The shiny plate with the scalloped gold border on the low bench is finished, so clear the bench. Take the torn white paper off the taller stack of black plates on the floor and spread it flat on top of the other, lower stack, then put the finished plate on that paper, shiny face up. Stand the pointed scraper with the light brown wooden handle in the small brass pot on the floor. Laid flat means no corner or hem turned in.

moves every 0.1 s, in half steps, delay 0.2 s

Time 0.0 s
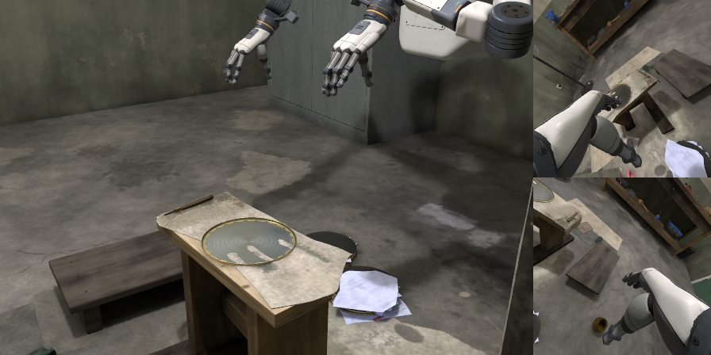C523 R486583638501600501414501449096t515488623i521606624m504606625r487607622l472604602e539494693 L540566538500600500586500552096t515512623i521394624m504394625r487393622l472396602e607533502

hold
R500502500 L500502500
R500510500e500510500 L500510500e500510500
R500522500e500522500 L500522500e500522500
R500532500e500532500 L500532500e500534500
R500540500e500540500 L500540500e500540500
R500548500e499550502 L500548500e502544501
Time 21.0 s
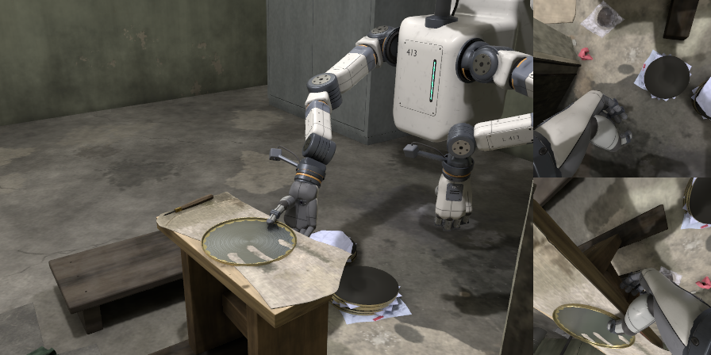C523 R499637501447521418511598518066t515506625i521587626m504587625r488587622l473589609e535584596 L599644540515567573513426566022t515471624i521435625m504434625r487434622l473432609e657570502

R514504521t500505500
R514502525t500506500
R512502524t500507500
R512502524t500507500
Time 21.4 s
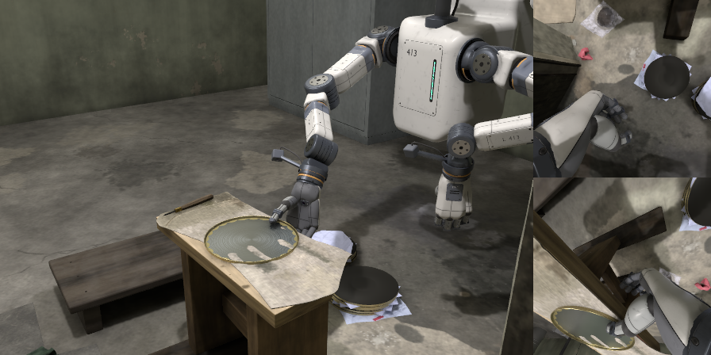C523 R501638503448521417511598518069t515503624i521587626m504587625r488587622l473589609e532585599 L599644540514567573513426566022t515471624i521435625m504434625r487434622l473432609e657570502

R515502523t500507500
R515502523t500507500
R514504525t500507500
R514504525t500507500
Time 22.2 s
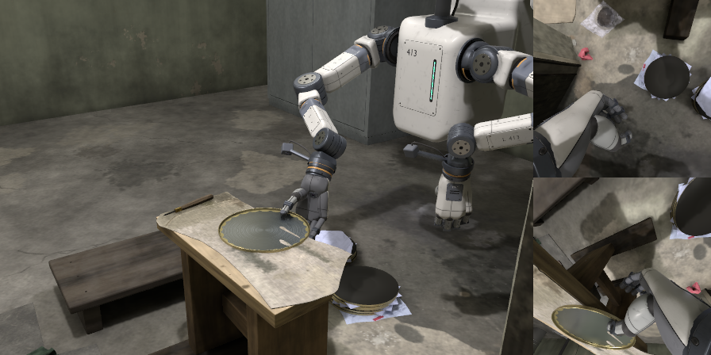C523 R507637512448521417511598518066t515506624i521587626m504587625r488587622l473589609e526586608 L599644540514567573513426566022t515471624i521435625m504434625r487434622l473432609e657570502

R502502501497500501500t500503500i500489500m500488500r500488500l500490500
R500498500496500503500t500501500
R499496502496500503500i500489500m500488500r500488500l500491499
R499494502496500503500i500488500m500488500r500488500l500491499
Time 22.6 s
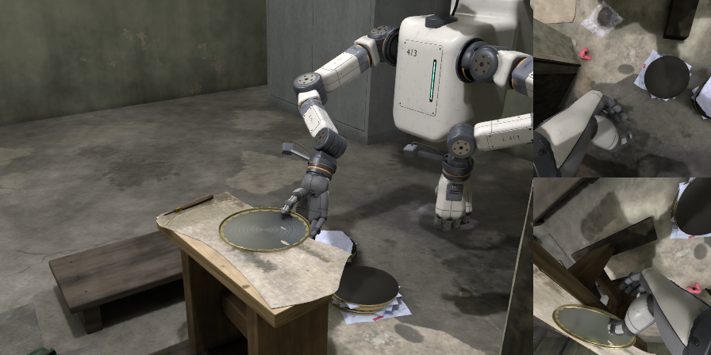C523 R507637512447519417510598516060t515506624i521582626m504581626r488581622l473583610e526586609 L599644540514567573513426566022t515471624i521435625m504434625r487434622l473432609e657570502

R500494500496500503500i500487500m500488500r500488500l500489500
R499492497496500503500t500502501m500492500r500492500
R499492497496500503500t501514500i500497499m500499499r500496500l500493500
R498492499496500503500t500507500i500496500m500497500r500497500
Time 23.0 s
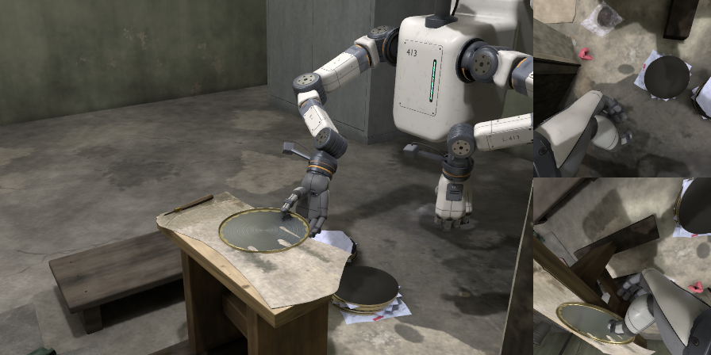C523 R507636512447516417508599514043t515507624i521566626m504566626r488566622l473570609e526586609 L599644540514567573513426565022t515471624i521435625m504434625r487434622l473432609e657570502

R498492499495500502500t500514500m500497500l500496500
R499494497t500514500e497494501
R499494497497500501500t500514500
R499494497496500503500t501508498i500494498m500497499r500493500l500494500
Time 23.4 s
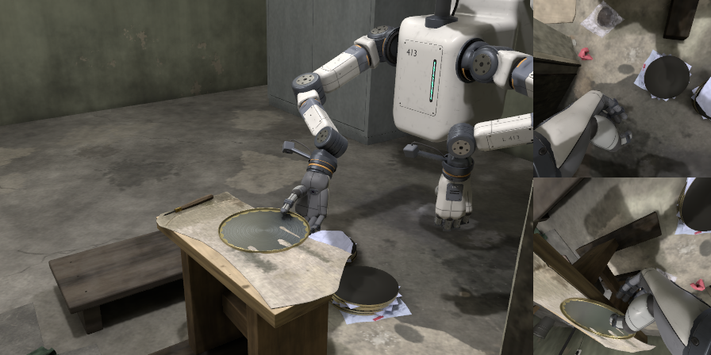C523 R506634511447513416507599511028t515519625i521562626m504562625r488562622l473565609e525586610 L599644540515567573513426566022t515471624i521435625m504434625r487434622l473432609e657570502

R498496499t502519494i499488496m500494498l500493500
R498496499497500501500t503527490i499484494m500492497
R498496499497500501500t502523492i500490496
R500500500499500502500t502518494i500493498m500494499r500496500l500496500
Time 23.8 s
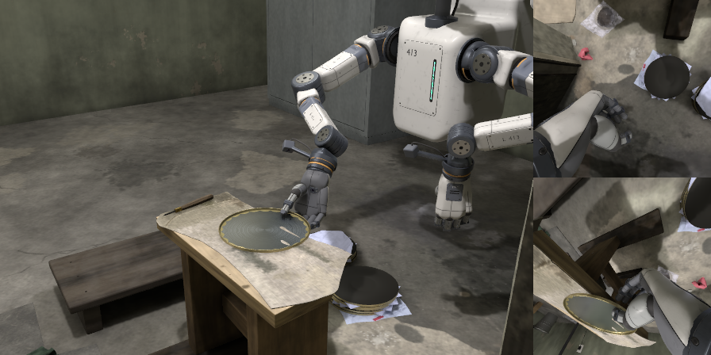C523 R506632511447510416505599508010t516530623i520553623m504558624r488556622l472558609e525585610 L599644540514567573513426566022t515471624i521435625m504434625r487434622l473432609e657570502

R499496497499500502500t501506499i500496500m500498501r500495500l500495500
R499496497497500501500t500497501i500499501m500501501l500496500
Rt499495502i500501501m500502501
Rt499494501i500502501m500503501
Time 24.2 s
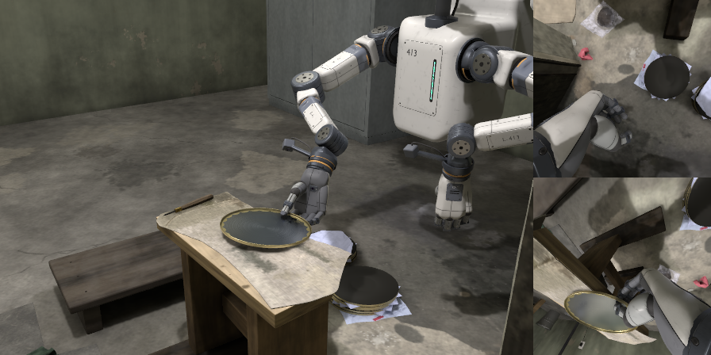C523 R506630510447508416504600507000t516537622i521550623m504552623r487552622l472553609e525585610 L599644540514567573513426566022t515471624i521435625m504434625r487434622l473432609e657570502

Rt499499501i500500501m500499501r500497500l500497500
Rt499499501i500510501m500507501r500509500l499507500
Rt500504501i500501501m500497501r500501500l500501500
Rt500505501i500498501
Rt500506500i500495500m500495500
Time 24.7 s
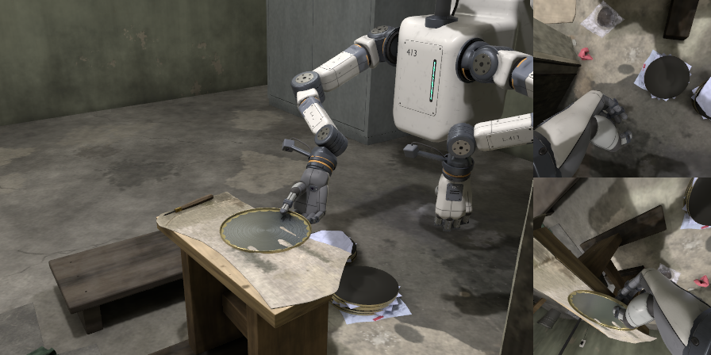C523 R505630510447507416504600506006t515532624i521553625m504555625r487551622l472552609e525585610 L599644540515567573513426565022t515471624i521435625m504434625r487434622l473432609e657570502

Rt500503499i500497499m500499499r500496499l501497500
Rt501511496i500494497m500498498r500495499l500496500
Rt502523491i499491495m500495497
Rt504534484i499486492m501492496r501496498
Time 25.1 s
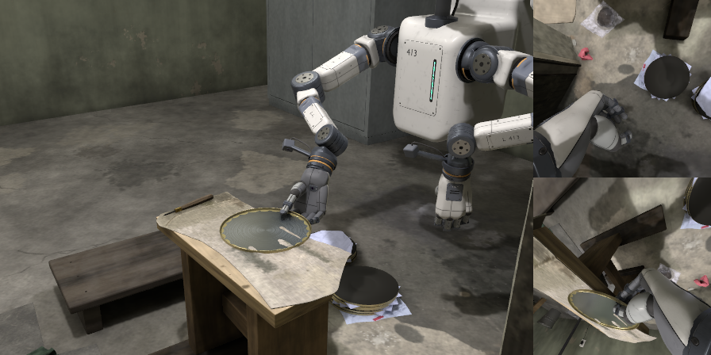C523 R506630510447507416504600506001t515535625i521550625m504552625r487551622l472553609e525585610 L599644540514567573513426566022t515471624i521435625m504434625r487434622l473432609e657570502

Rt504535483i499486492m501493497r501495497
R500498500499500502500t505535483i499484492r501494497
R502490501498500508500m500493497r501494497
R503478504499500515500i499483491m500492496r502494497
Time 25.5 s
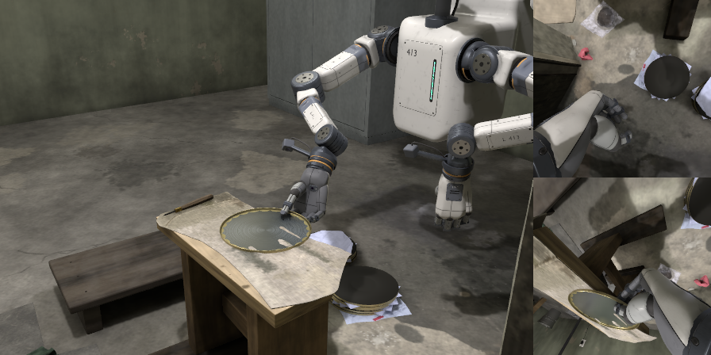C523 R505630510447507416504600506000t515538624i519549625m505550623r487550622l472549609e525585610 L599644540514567573513426566022t515471624i521435625m504434625r487434622l473432609e657570502

R504468506497500519500t504532484i498481490r502493497
R504466509497500519500
R507470513497502519500t502531484r501497499
R509472514497502519500
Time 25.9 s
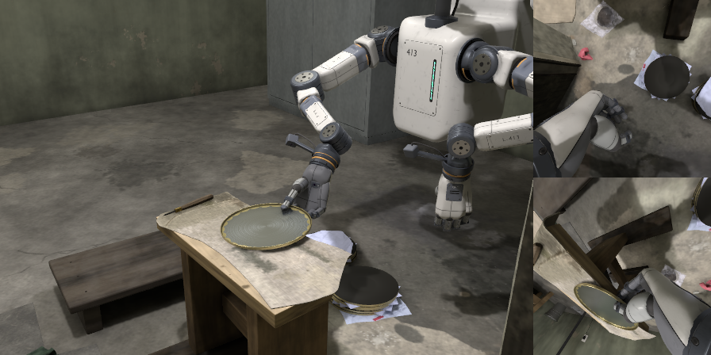C523 R506626511447501416494600505000t517539624i521551626m504550624r488548621l472549609e524585611 L599644540515567573513426565022t515471624i521435625m504434625r487434622l473432609e657570502

R505484507496500512500
R502492501497500505500i499478489
hold
hold
